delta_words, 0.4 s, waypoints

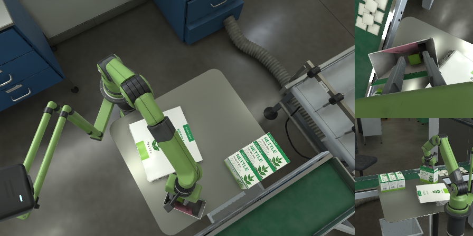R 6 948 -15, -13 94 -32, -93 0 37, 42. Camera 1910, 0 96 29, 100 0 0

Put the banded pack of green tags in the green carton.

R left 5 up 80 away 41 open 28
